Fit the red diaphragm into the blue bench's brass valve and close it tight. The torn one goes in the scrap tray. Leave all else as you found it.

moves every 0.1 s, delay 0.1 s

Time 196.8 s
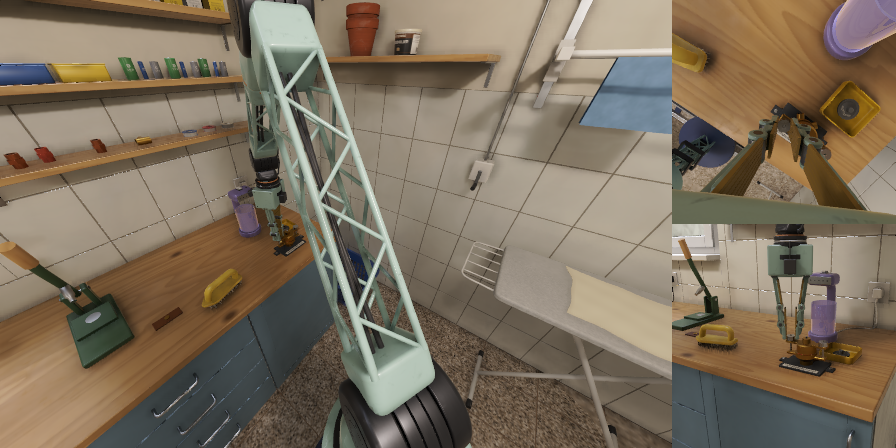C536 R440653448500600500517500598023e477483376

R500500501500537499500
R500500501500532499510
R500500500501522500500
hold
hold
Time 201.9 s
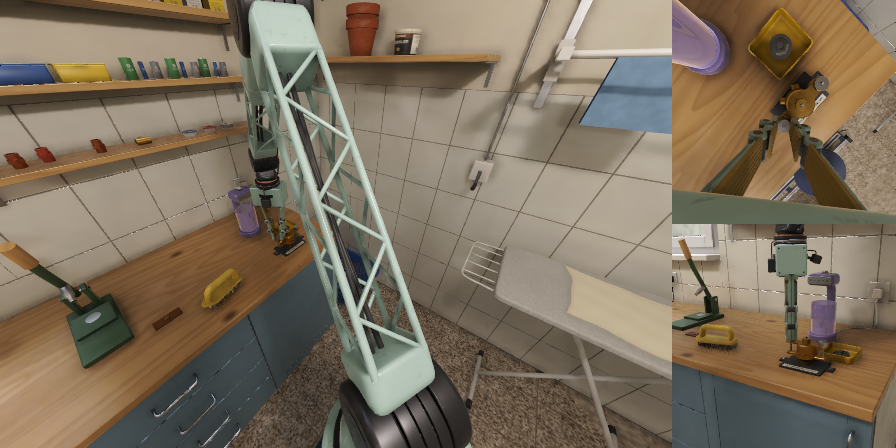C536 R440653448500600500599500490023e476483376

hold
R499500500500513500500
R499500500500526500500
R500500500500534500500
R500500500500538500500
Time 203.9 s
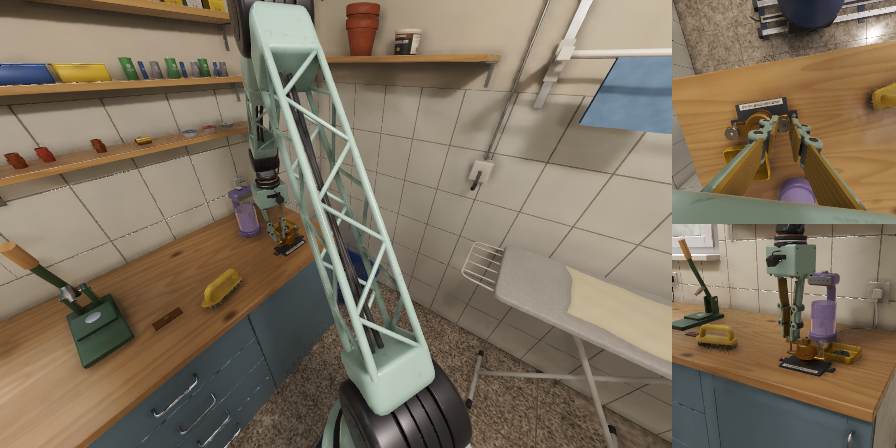C536 R440653448500600499413500450023e477483376

R499500501500540500500
R499500502500540500500
R499500502500539500500
R500500501501539500500
R500500501501540500500
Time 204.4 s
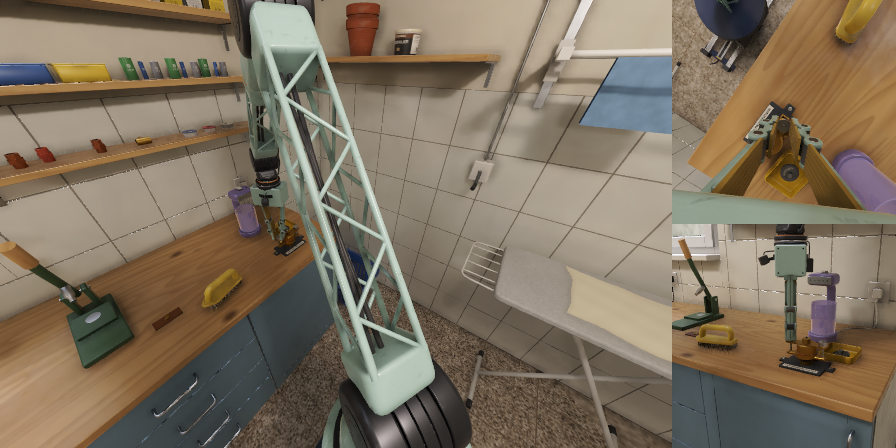C536 R440653448500600499403500523023e477483376

R500500501500540500500
R500500501500539500500
R500500501500539500500
R500500501500540500500
R500500501500540500500
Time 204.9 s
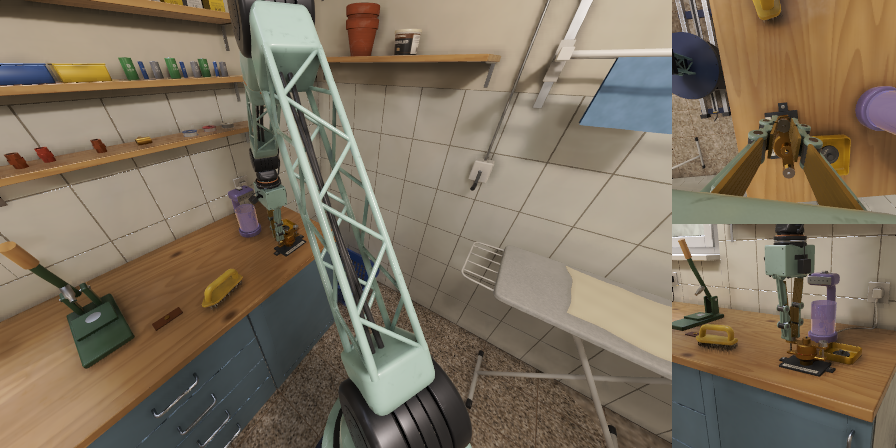C536 R440653448500600500445500584023e477483376

R500500501500539499500
R500500501500539499500
R500500501500539500500
R500500501501539500500
R500500501501539500500
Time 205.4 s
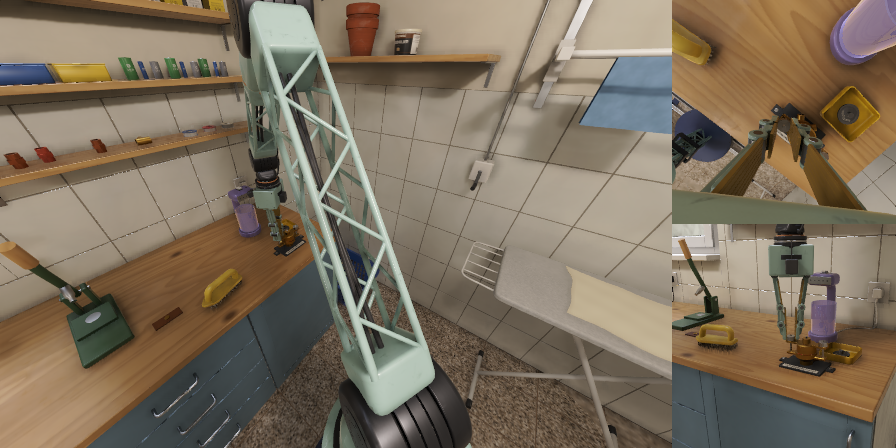C536 R440653448500600500517500599023e476483376

R500500501500540500500
R500500501500537500500
R500500501501532500510
R500500501501522500500
hold
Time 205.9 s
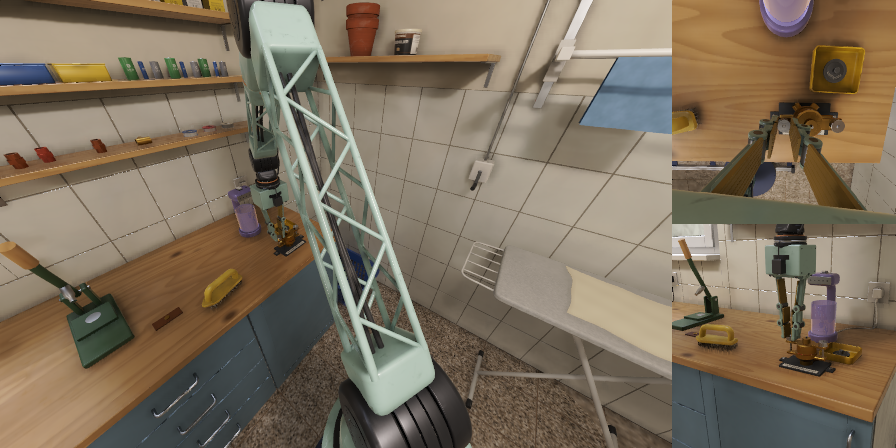C536 R440653448500600500575500566023e476483376

R500500500500501500500
hold
hold
R500500500500498500500
R500500500500488500500
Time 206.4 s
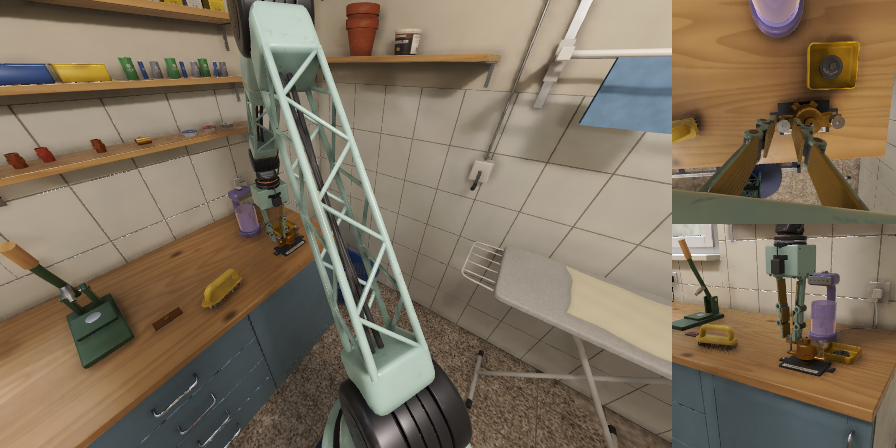C536 R440653448500600500577500564033e477483376

R500500500500476500500
R500500500500467500500
R500500500500463500500
R500500500500461500500
R500500500500460500500
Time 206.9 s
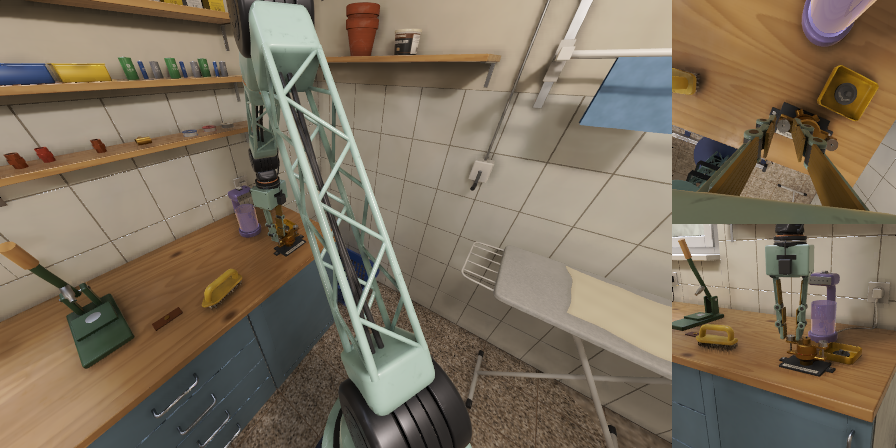C536 R440653448500600500540500591033e477483376

R500500500500460500500
R500500500500461500500
R500500500500461500500
R500500500500460500500
R500500500500461500500
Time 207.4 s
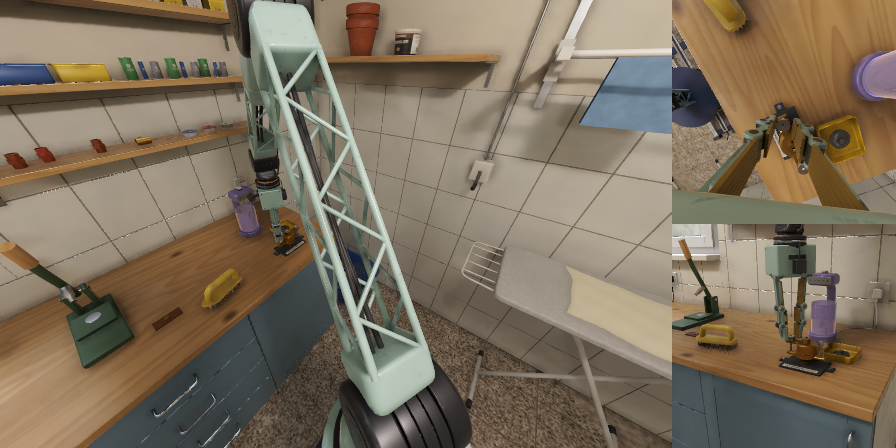C536 R440653448500600500460500591033e477483376

R500500500499461500500
R500500500499461500500
R500501500500460500500
R500500500500461500500
R500500500500461500500
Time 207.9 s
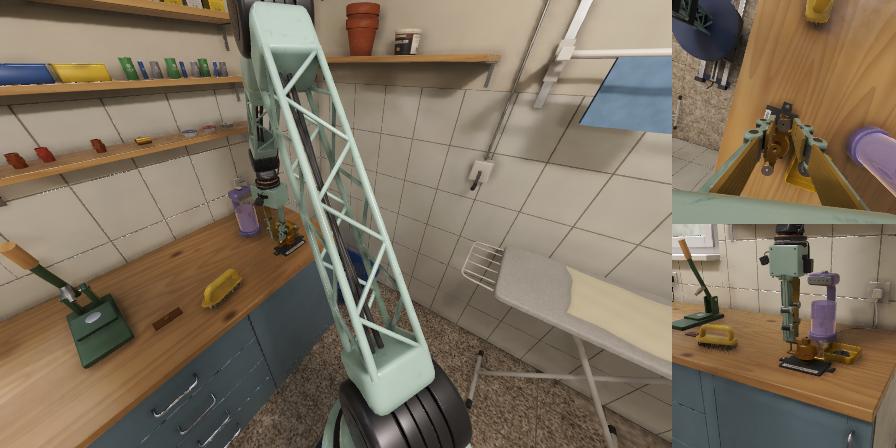C536 R440653448500600500408500539033e476483376

R500500500500461500500
R500500500500460500500
R500500500500461500500
R500500500500461500500
R500500500500460500500
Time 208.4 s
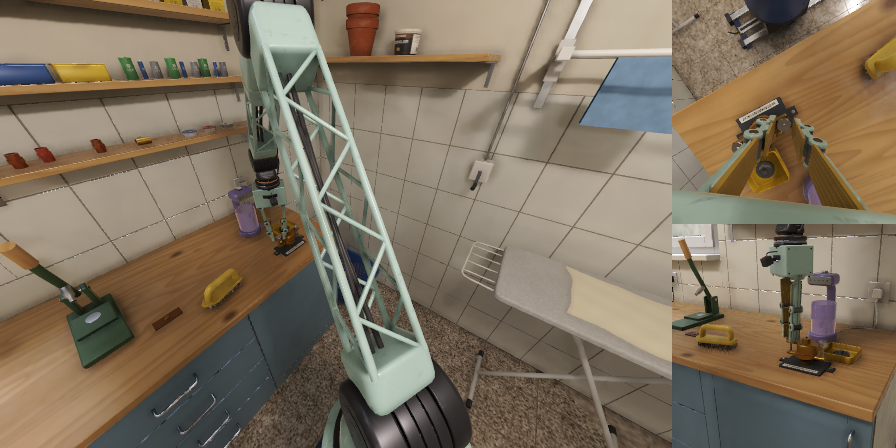C536 R440653448500600500406500466033e476483376

R500500500500460500500
R500500500500460500500
R500500500499459500500
R500500500499460500500
R500500501500461500500
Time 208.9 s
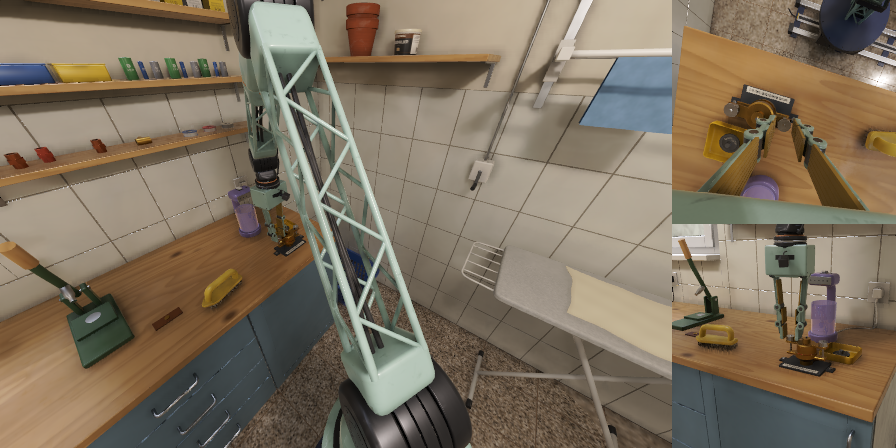C536 R440653448500600499457500410033e476484376

R500500500500461500500
R500500500500461500500
R500500500500461500500
R500499500500461501500
R500500500500461501500
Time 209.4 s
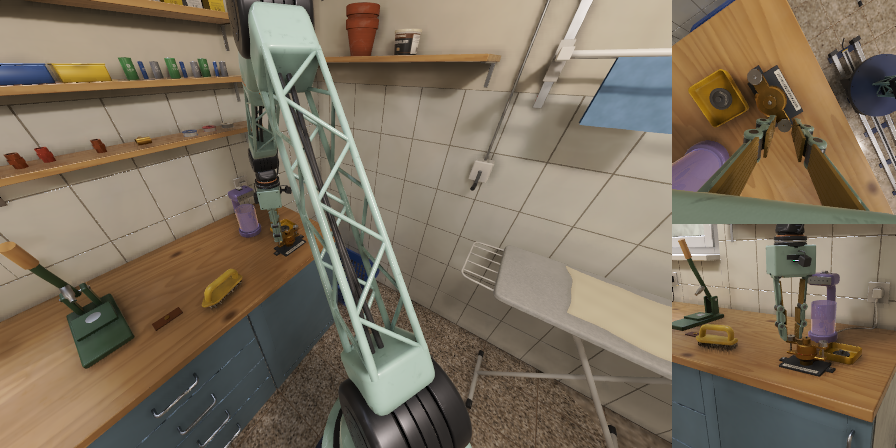C536 R440653448501600500529500404033e476484376

R500500500500460500500
R500500500500459500500
R500500500500459500500
R500500500500460500500
R500500500500465500500
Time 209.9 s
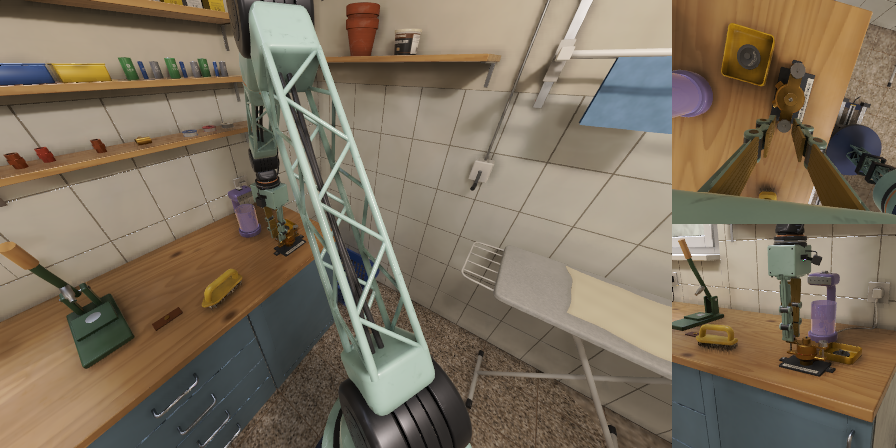C536 R440653448500600500588500452033e476483376

R500500500500471500467
R500500500500480500500
R500500500500489500500
R500500500500496500500
hold
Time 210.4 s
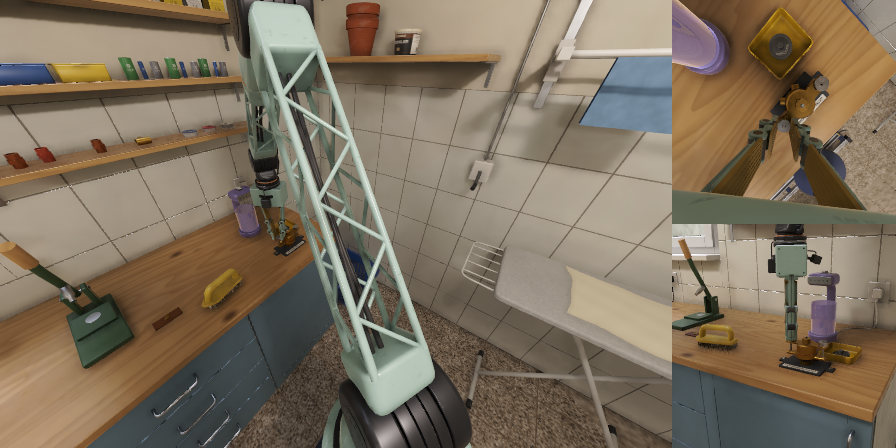C536 R440653448500600500600500490023e476483376

hold
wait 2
R500500500500512500500
R500500500500525500500
R500500500500533500500
R499500500500537500500
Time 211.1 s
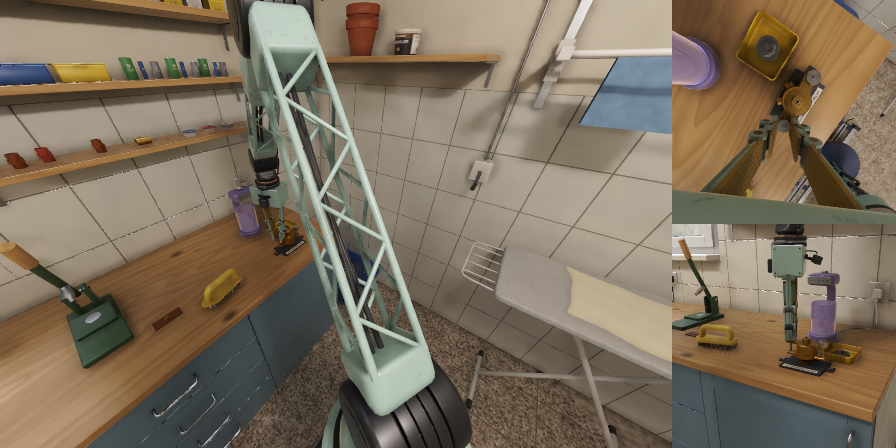C536 R440653448500600500594499466023e476483376

R499500500500539500500
R499500500500540500500
R499500500500541500500
R499500501500541500500
R499500501500541500500
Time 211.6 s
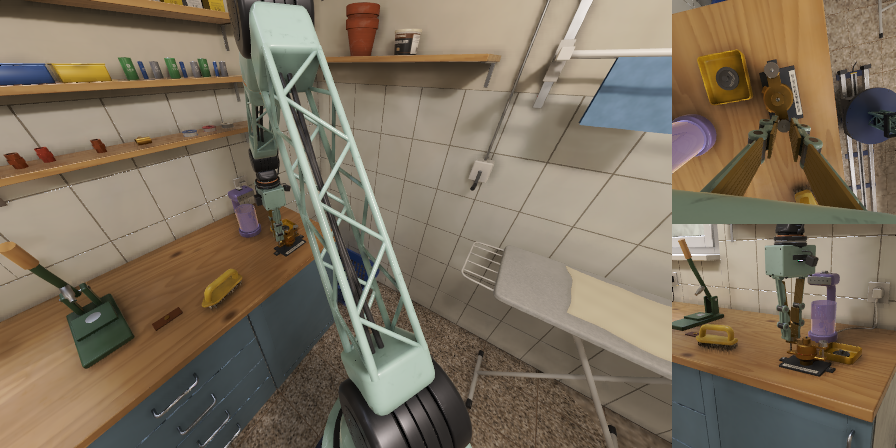C536 R440653448500600499545499411023e476483376

R499500501501541500500
R499500501501541500500
R499500501500541500500
R499500501500541500500
R499500501500541500500
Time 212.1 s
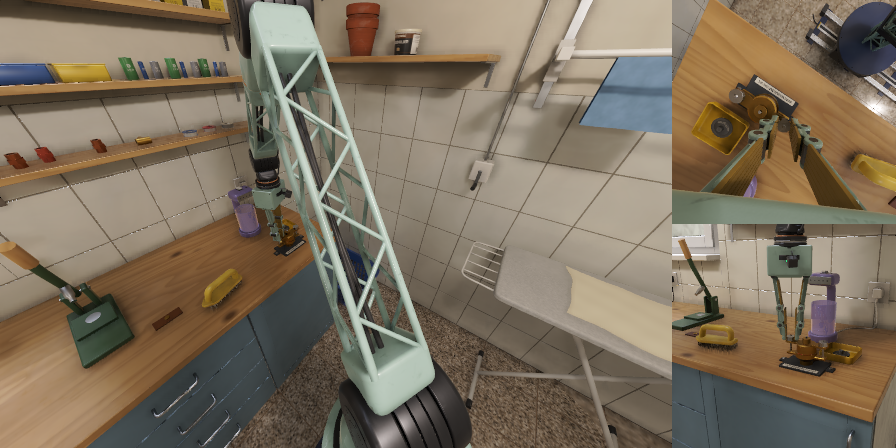C536 R440653448500600499469500405023e476484376

R499500501500541500500
R499500501501541500500
R499500501501542500500
R499500501500541500500
R499500502500540500500
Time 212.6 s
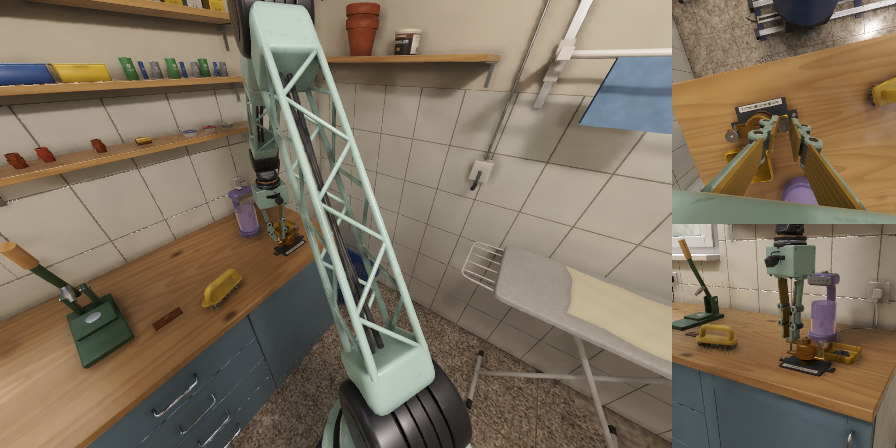C536 R440653448500600499411500455023e477483376

R499500502500540500500
R499500502501540500500
R499500502501540499500
R499500502501539499500
R500500502500539500500
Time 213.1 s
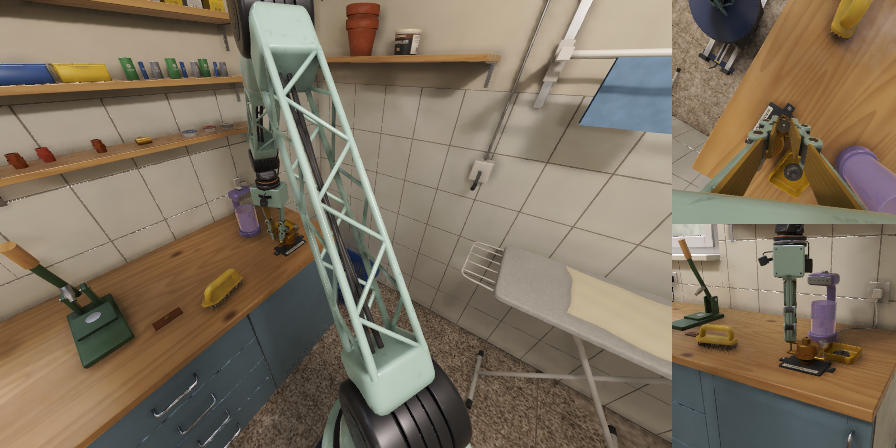C536 R440653448500600500404501529023e476483376

R500500502500539501500
R500500501501539500500
R500500501501540499500
R500500501501540500500
R500500501500541501500
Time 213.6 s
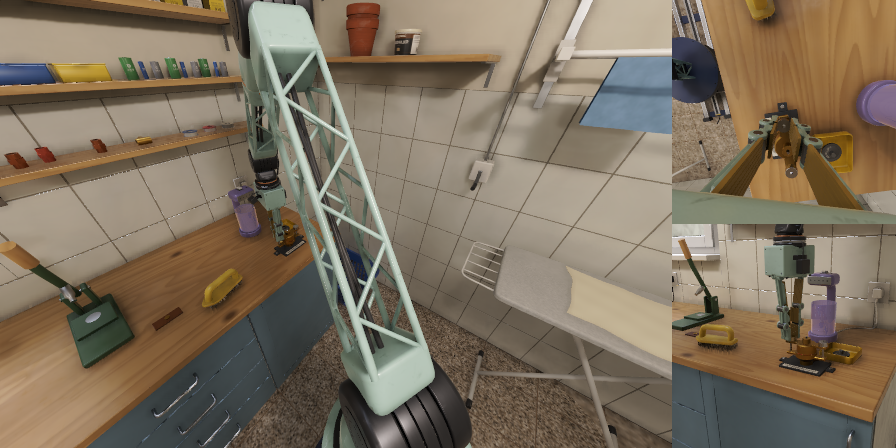C536 R440653448501600500450500587023e476483376

R500500501500540500500
R500500501500539500500
R500500501500539500500
R500500501501540500500
R500500501501540500500
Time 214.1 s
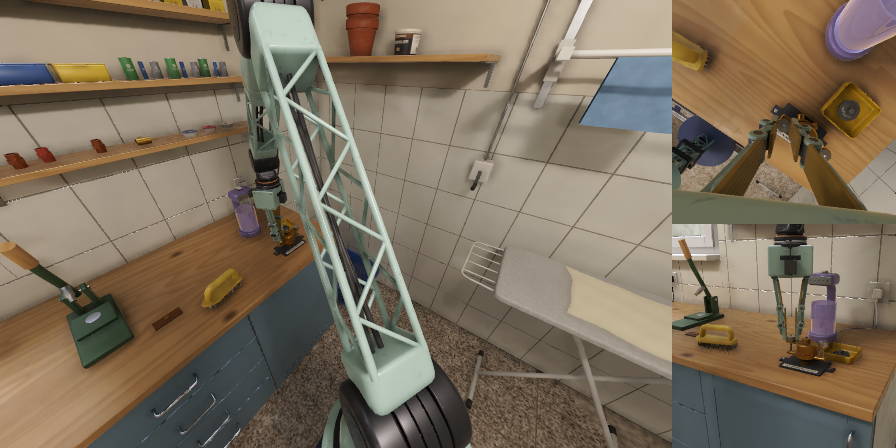C536 R440654448500600500523500597023e476484376

R500500501500538500500
R500500501500534500500
R500500501501528500510
R500500501501516500500
hold
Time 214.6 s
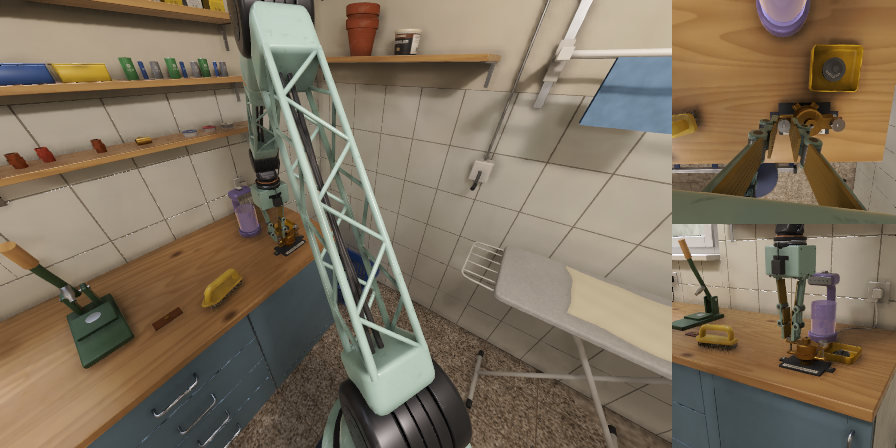C536 R440654448500600500576500565023e477483376

hold
R500500499
hold
hold
R500500500500498500500
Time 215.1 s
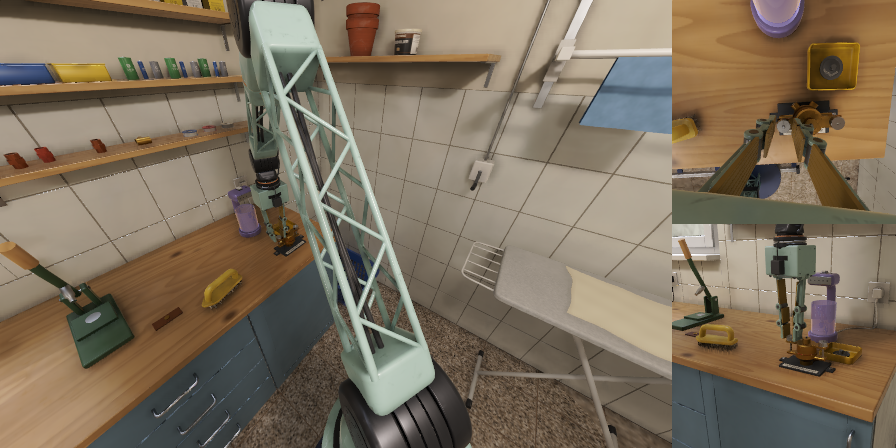C536 R440654449500600500577500564033e477483376

R500500500500488500500
R500500500500476500500
R500500500500467500500
R500500500500462500500
R500500500500461500500
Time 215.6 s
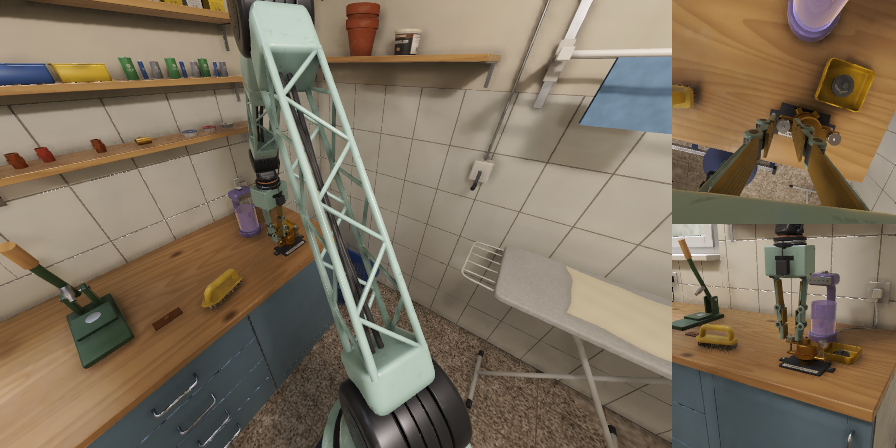C536 R440654449500600500546500589033e477483376

R500500500500460499500
R500500500500460499500
R500500500499460500500
R500500500499460500500
R500500500500460500500
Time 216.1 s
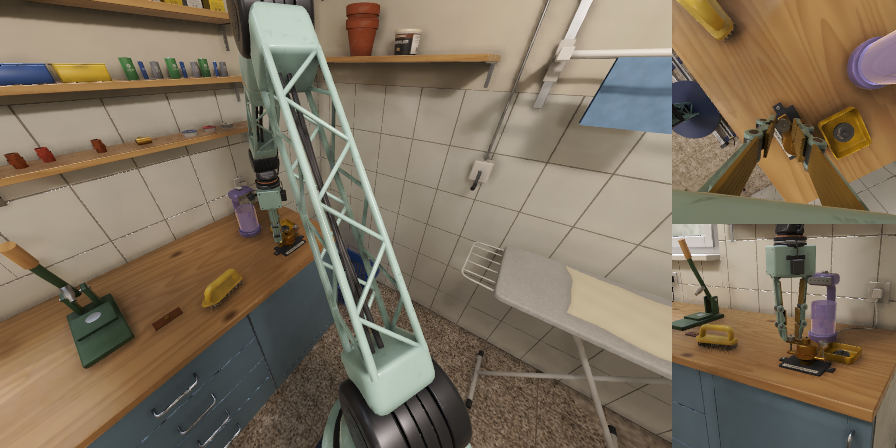C536 R440654448500600500472500596033e476483376

R500500500500460500500
R500500500500460500500
R500500500500460500500
R500500500500460500500
R500500500500460500500
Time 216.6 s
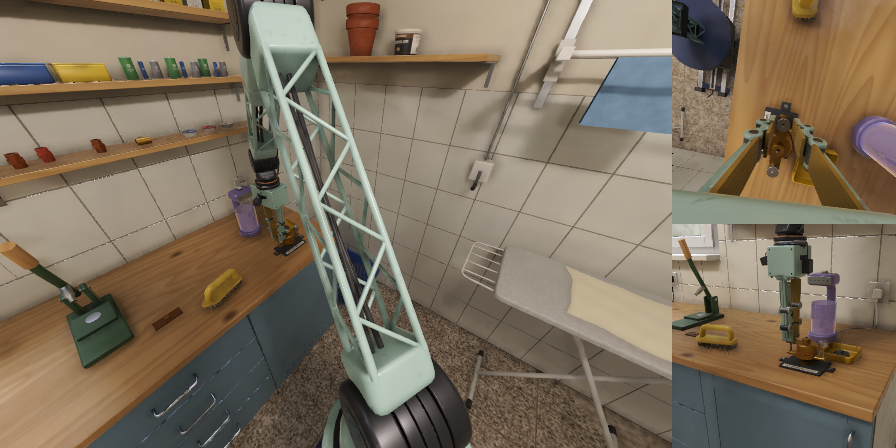C536 R440654448500600500413500550033e476483376

R500500500499460500500
R500500500499461500500
R500500500500461500500
R500500500500460500500
R500499500500460500500
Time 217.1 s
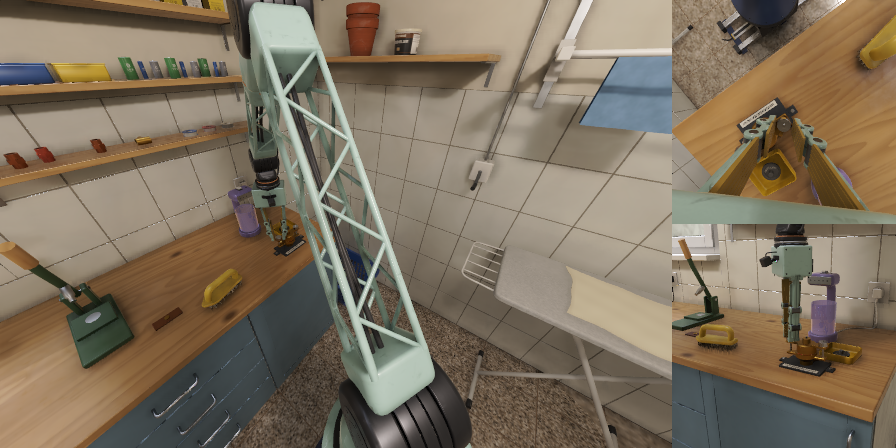C536 R440654448500600500403500476033e476484376

R500500501500460500500
R500500500500460500500
R500500500500460500500
R500500500500460500500
R500500500500460500500
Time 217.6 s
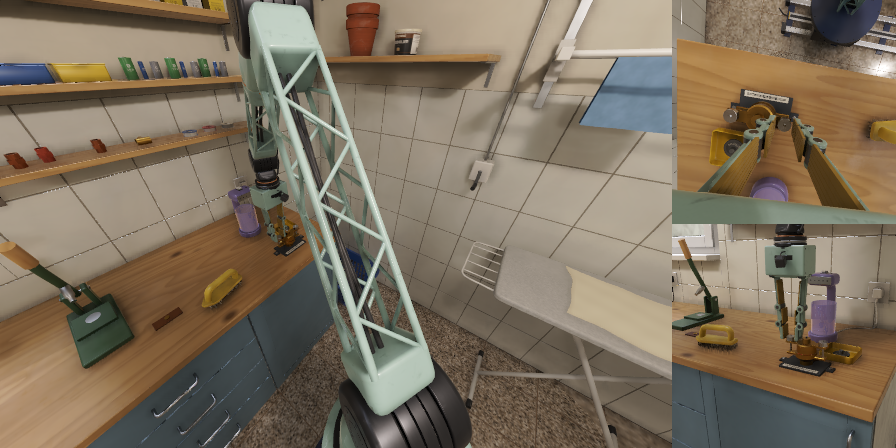C536 R440653448501600500447500415033e476484376

R500500500500460500500
R500500500499460500500
R500500500499460500500
R500500500500460500500
R500500500500462500500
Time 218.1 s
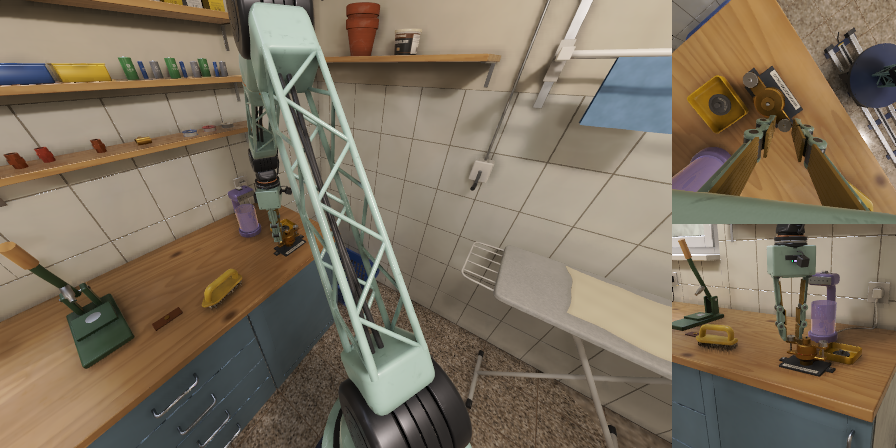C536 R440654448501600500520499402033e476484376

R500500500500467500500
R500500500500474500467
R500500500500485501500
R500500500500493501500
hold
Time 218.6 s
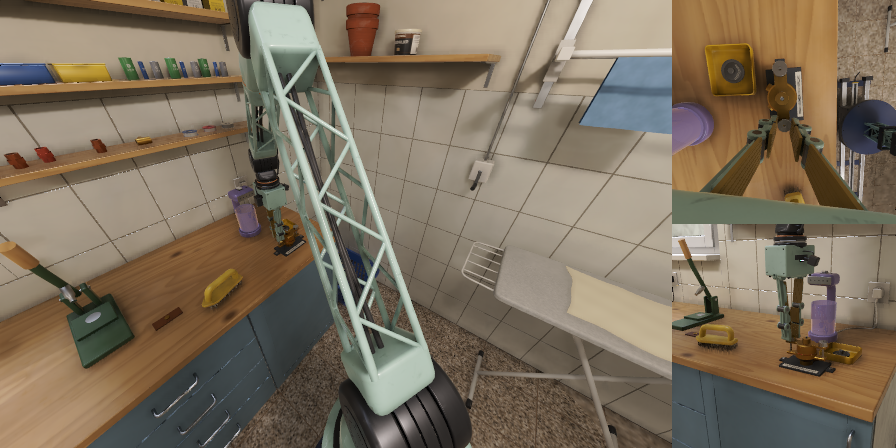C536 R440653448500600500563500423024e476484376

hold
hold
hold
R500500501500512500500
R500500501500525500500
R499500501500534500500
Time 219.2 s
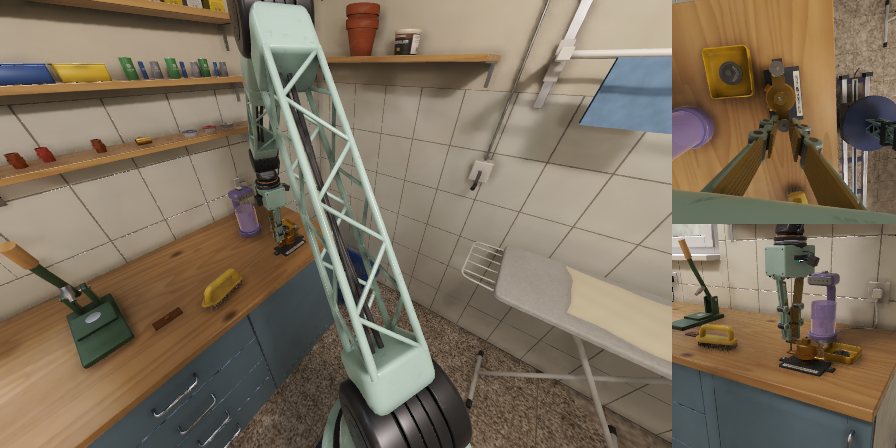C536 R440653448500600500555500417023e477483376

R499500501500539499500
R499500501500541499500
R500500501500542500500
R500500501501542501500
R500500501501541500500
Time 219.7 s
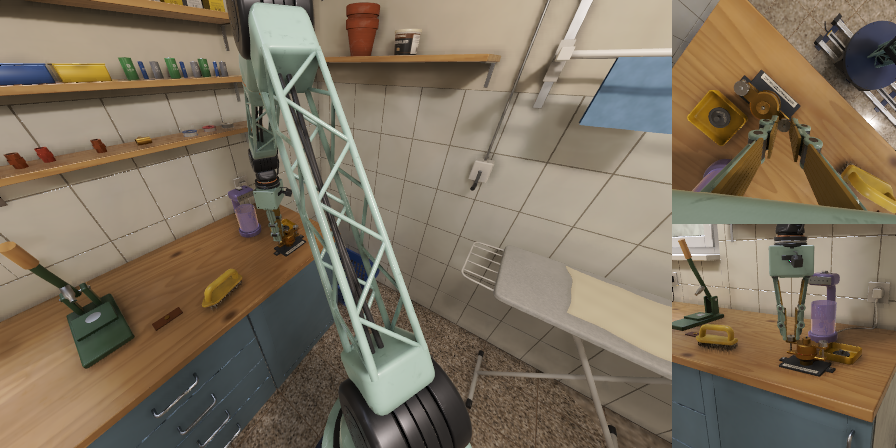C536 R440654448500600499485499401023e476484376

R499500501500541500500
R499500501500541500500
R500500501501541500500
R500500501501541500500
R500500501500541500500
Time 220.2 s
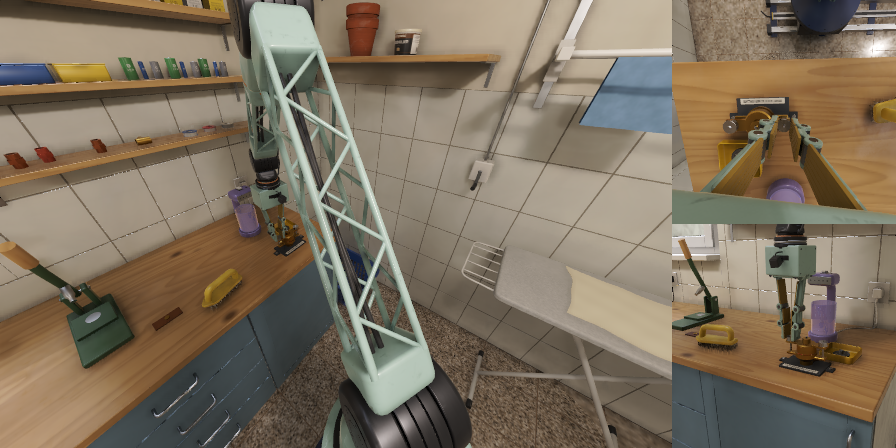C536 R440654448500600500421500439023e477484376

R499500501500541500500
R499500501500542499500
R499500501500541499500
R500500501501541500500
R500500501501541500500
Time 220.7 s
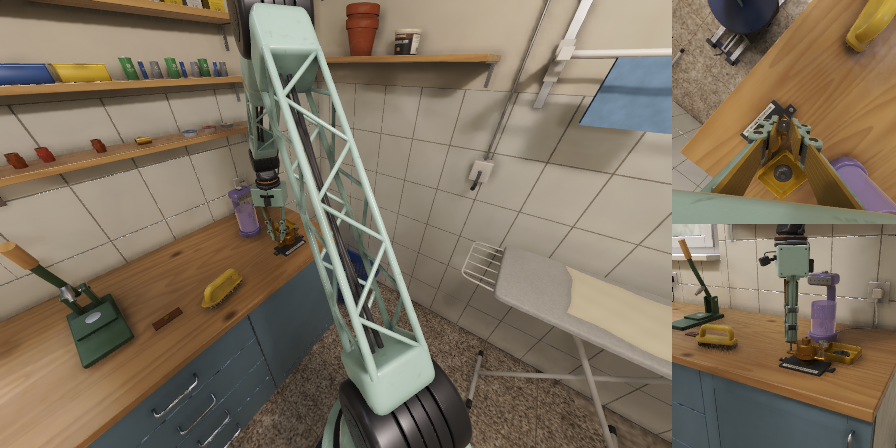C536 R440654448500600499401500512023e476484376

R500500501501541500500
R499500501500541500500
R499500501500541500500
R500500501500541500500
R500500501500541500500
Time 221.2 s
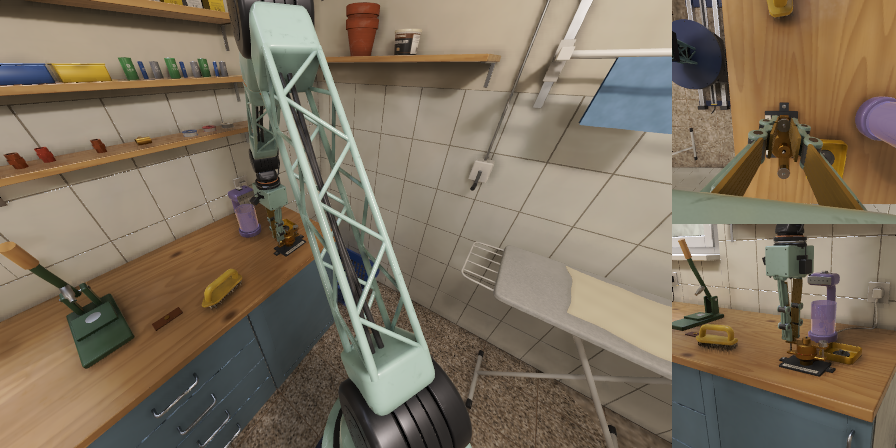C536 R440654448500600500437500577023e477483376

R500500501500541500500
R499500501500541500500
R499500501500540500500
R500500501500536500500
R500500501500530500510
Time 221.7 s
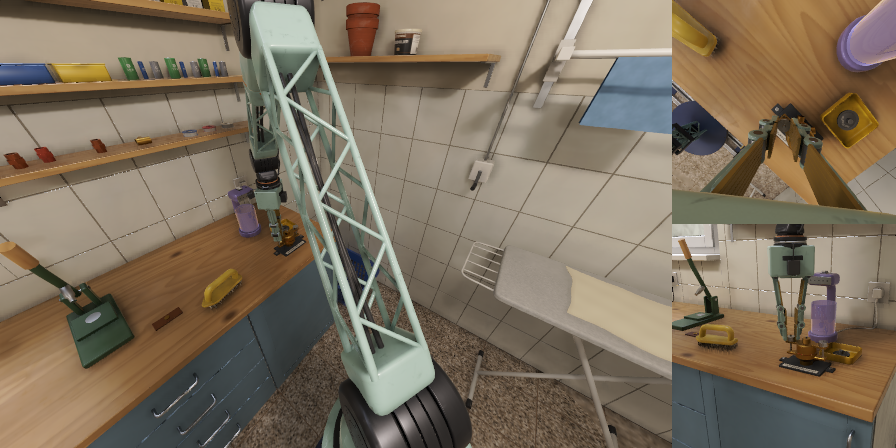C536 R440654448500600500506500600023e477483376

R500500501500518500500
hold
hold
hold
hold
R500495500500491500500
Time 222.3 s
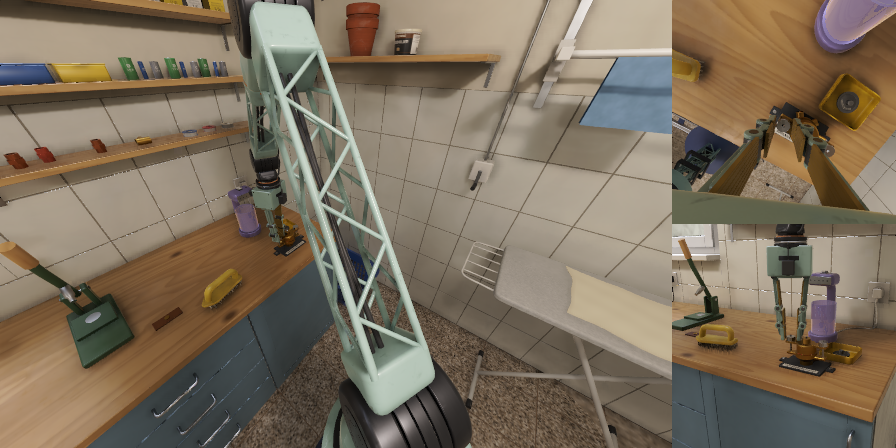C536 R440654448500600500528500596033e477483376

R500490500500481500500
R500488500500472500500
R500490500500466500500
R500491501500463500500
R502492502500462500500
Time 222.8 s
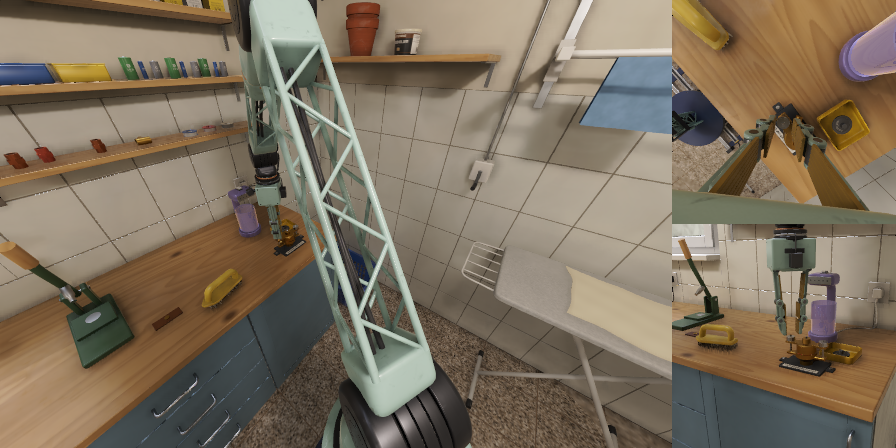C536 R440649448500600500482500598033e478481374

R504495505500462500500
R505497506500463500500
R506498507500463499500
R506498507500463499500
R506499508500462500500
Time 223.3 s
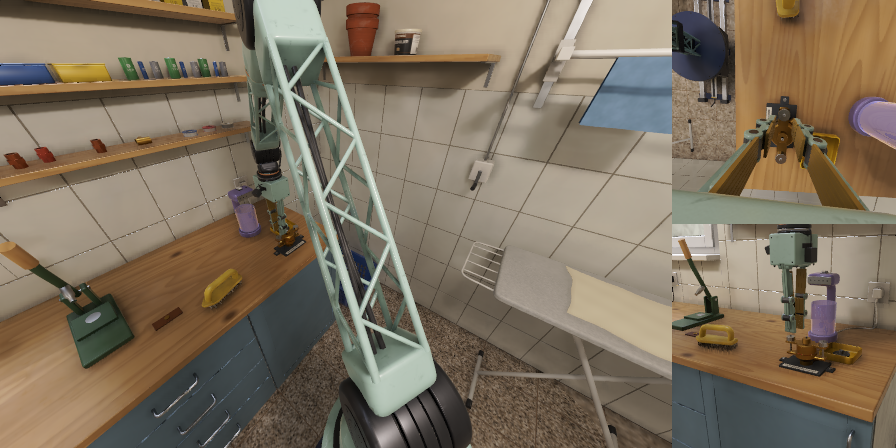C536 R442646451500600500421500562033e479481374

R506500508500462500500
R506500508500463500500
R506500507500463500500
R506499507500462500500
R506500507500462500500
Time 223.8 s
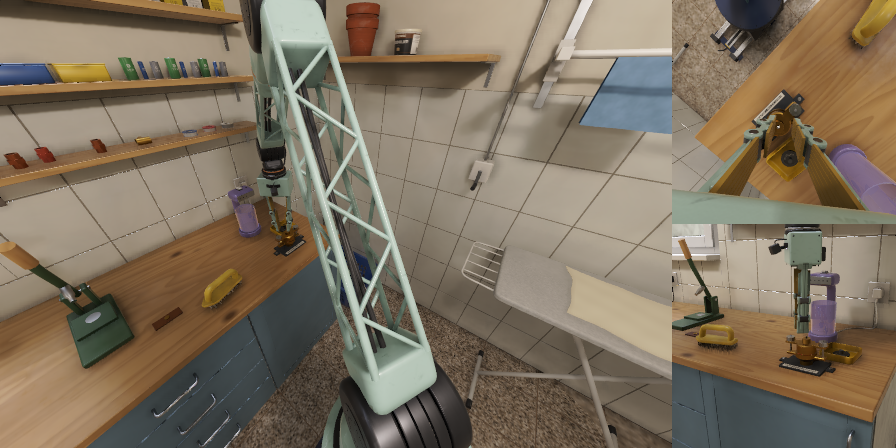C536 R445646455500600500400500495033e481482376

R506500508500463500500
R506500508501463500500
R506500508501462500500
R506500507500462500500
R506500507500463500500
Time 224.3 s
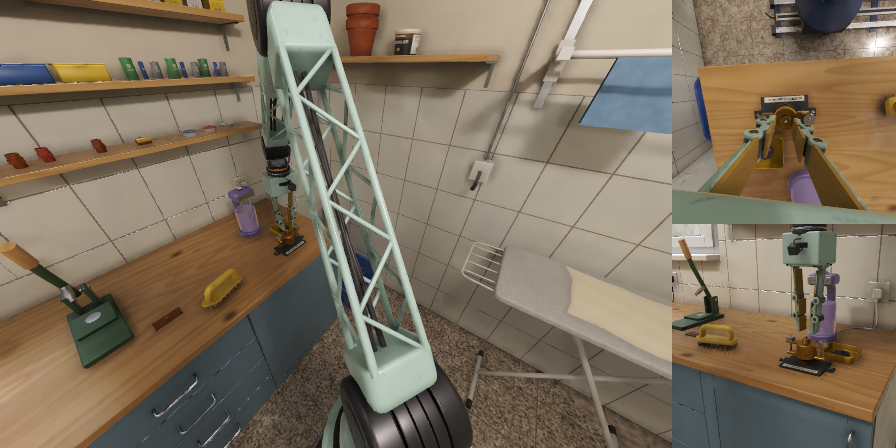C536 R449646460500600500429500430033e483483378

R506500507501463500500
R506500508501463500500
R506501508500463499500
R506501508500463499500
R506501507500462500500
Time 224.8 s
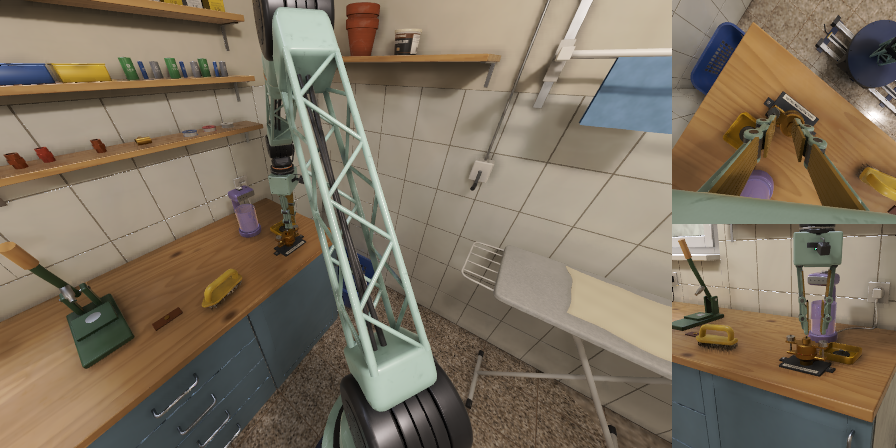C536 R452646464500600499492500400033e485484381

R506501507500462500500
R506502507500462500500
R506503507501463500500
R506503507501463500500
R503505505500463500500
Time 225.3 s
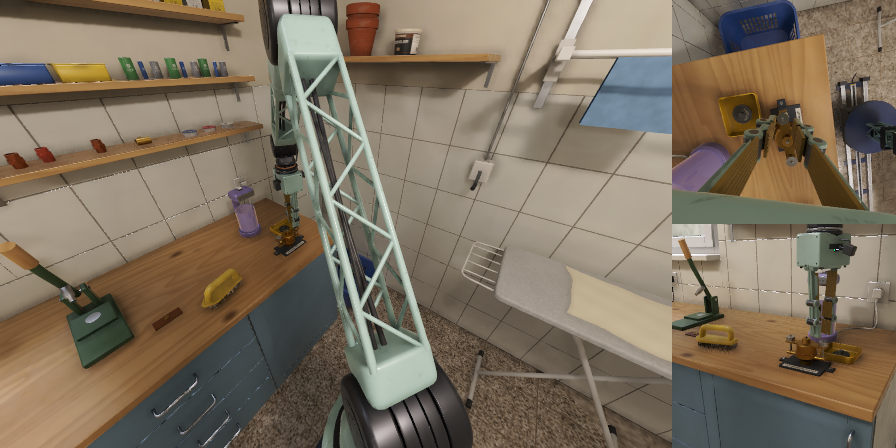C536 R455647467500600500559500420033e486486383

R502508503500463500500
R501510501500463500500
R500510500500465500500
R499510500500476500500
R500509500501488500500
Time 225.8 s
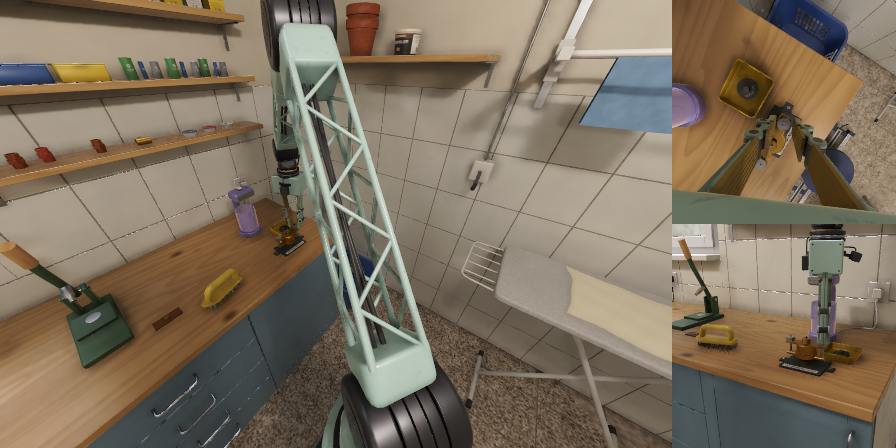C536 R456652469501600499597499474033e486488386

R501505500501496500500
hold
hold
R500500500500500500467
hold
hold
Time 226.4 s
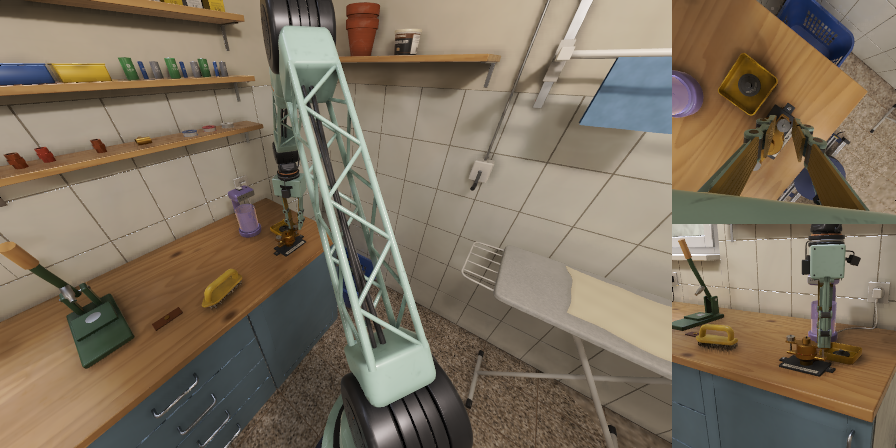C536 R456654469501600500598499481033e486489387

hold
hold
hold
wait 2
R500499500500512500500
R500499500500525500500
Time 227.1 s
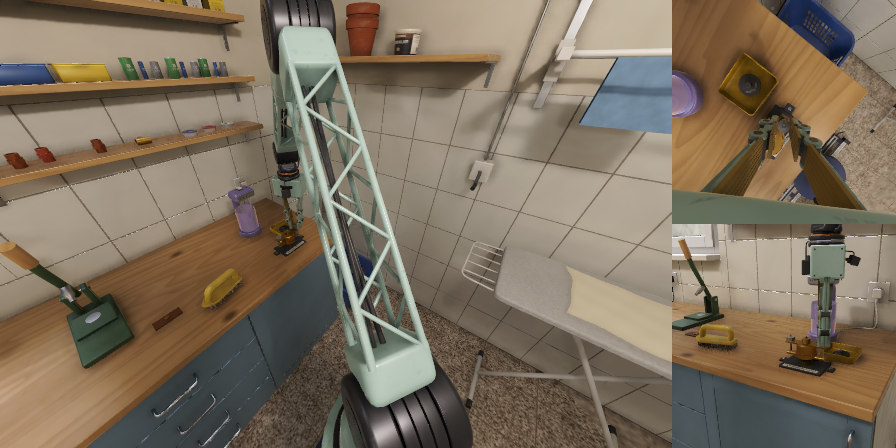C536 R456654469500600500598500481023e486489387

R500499500500534500500
R500499500500538500500
R500499500500540500500
R500499500500541500500
R500499500500541500500
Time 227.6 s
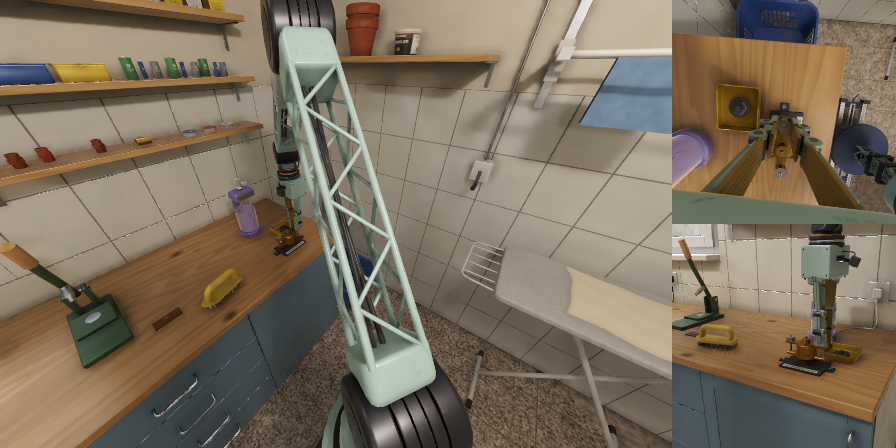C536 R456654469500600500568500427023e486489387

R500499500500540500500
R500499500500540500500
R500499500500541500500
R500499500500541500500
R500499500500540500500
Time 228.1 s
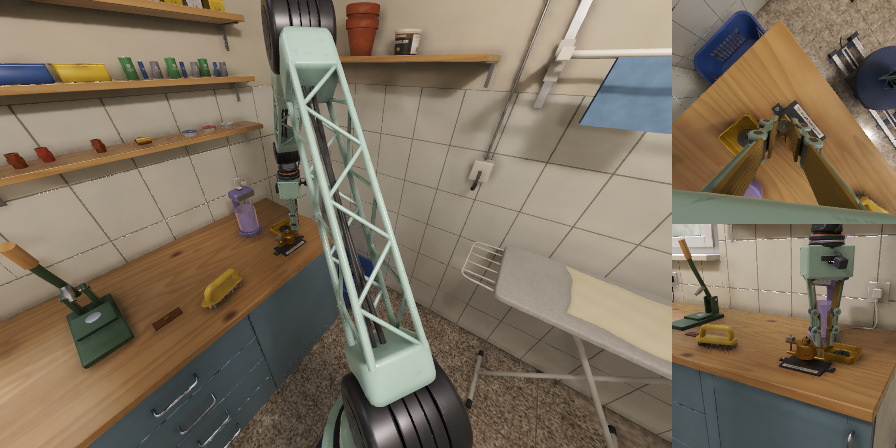C536 R456654468500600500498500400023e486489387

R500499500500540500500
R500499500500541500500
R500499500500541500500
R500499500500541500500
R500499500500541500500
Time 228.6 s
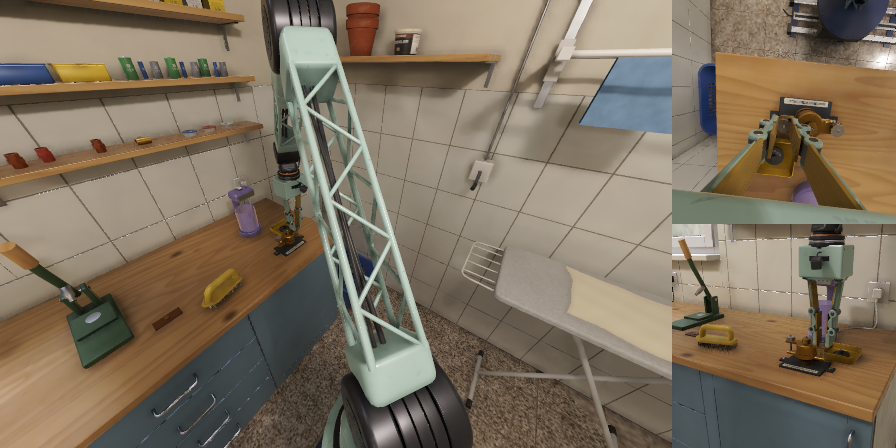C536 R456654468500600500429500430023e486489387

R500499500500541500500
R500499500500541500500
R500499500500541500500
R500499500500541500500
R500499500500542500500
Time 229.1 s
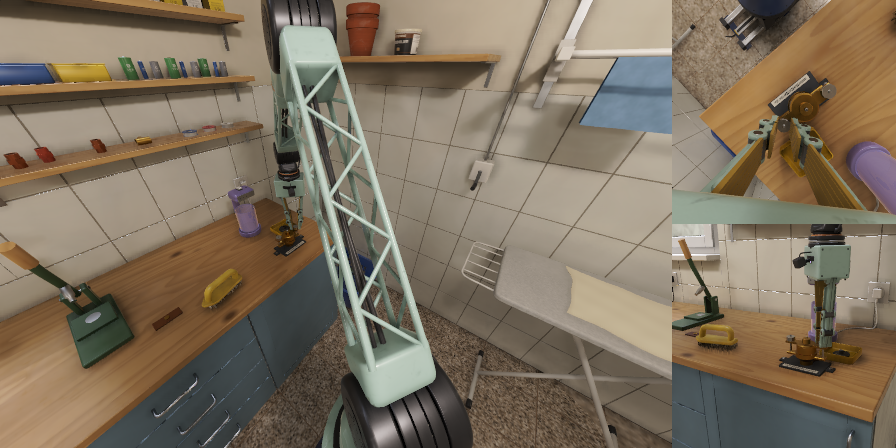C536 R456654468500600500400500499023e486489387

R500499500500542500500
R500499500500542500500
R500499500500541500500
R500499500500542500500
R500499500500542500500
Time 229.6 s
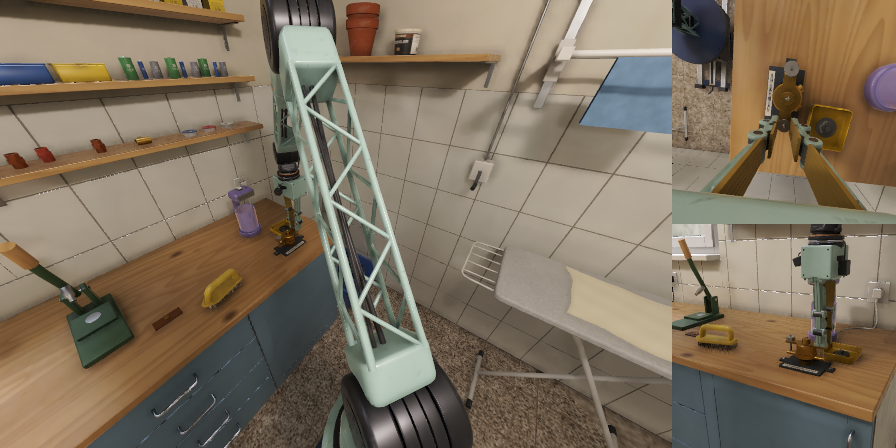C536 R456654468500600500423500563023e486489387

R500499500500542500500
R500500500500542501500
R500500500500541500500
R501500500500537500500
R500500500500530500500
